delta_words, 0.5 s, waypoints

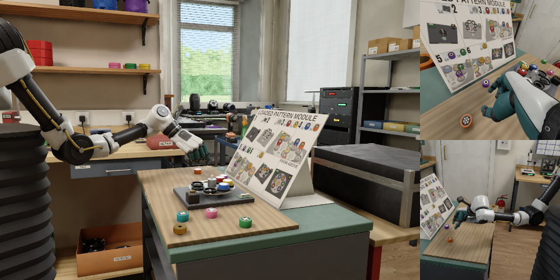R -31 237 1116, 32 87 38, 77 0 -64, 21, tips 15 21 124, 15 72 126, 6 43 74, -10 40 66, -22 39 59. Base. Camera 317, 0 14 99, 100 -1 0

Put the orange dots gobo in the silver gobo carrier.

R left 18 down 16 away 64 cw 3t500500500i500500500m500500500r500500500l500500499 B500500500
